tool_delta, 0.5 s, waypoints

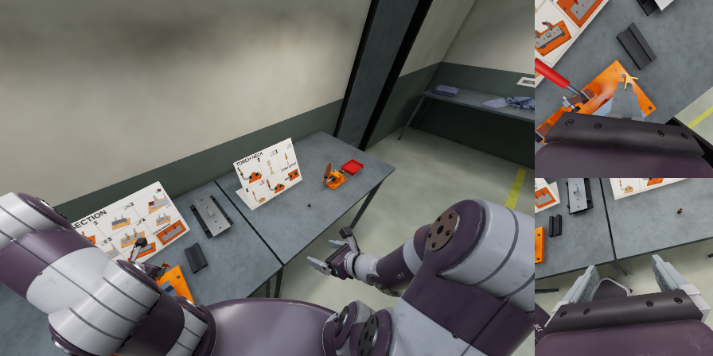R 187 600 265, -39 73 56, 82 1 57, 94. L -393 693 238, 6 93 37, 98 2 -20, 1. Base. Camera 1711, 0 69 73, 100 0 0

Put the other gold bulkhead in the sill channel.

R500499500 L398496502514498459499 B500500500
